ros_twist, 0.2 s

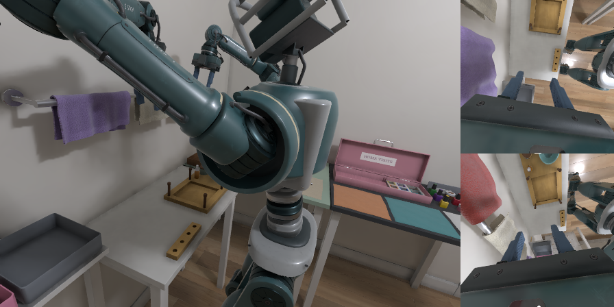R 425 -292 499, 7 25 -97, -100 -1 -8, 55. L 388 69 469, 8 -21 -97, -99 8 -10, 55. Base. Camera -58 582 586, 32 -88 -36, -92 -38 10

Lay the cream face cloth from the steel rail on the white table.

right_twist: {linear: {x: 0.083, y: 0.044, z: 0.089}, angular: {x: 0.19, y: 0.03, z: -0.01}}
right_gripper: {position: 0.055}
left_twist: {linear: {x: 0.044, y: -0.122, z: 0.077}, angular: {x: -0.12, y: 0.06, z: 0.29}}
left_gripper: {position: 0.055}
cmd_vel: {linear: {x: 0.000, y: 0.000}, angular: {z: 0.00}}
